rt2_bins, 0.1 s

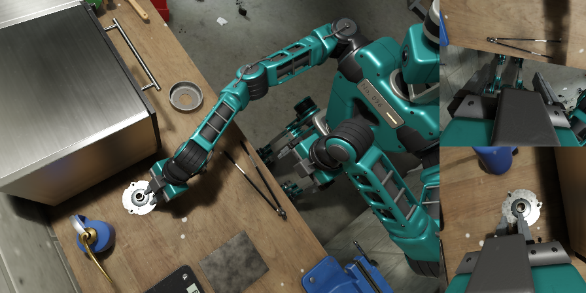R 734 -134 46, 55 0 -84, 0 -100 0, 22. L 409 25 197, 0 0 -100, 0 -100 0, 94. Camera 732 3 776, -31 -21 -93, -83 54 15

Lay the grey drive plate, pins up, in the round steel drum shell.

0 132 126 131 127 122 125 159 128 128 128 128 128 128 0
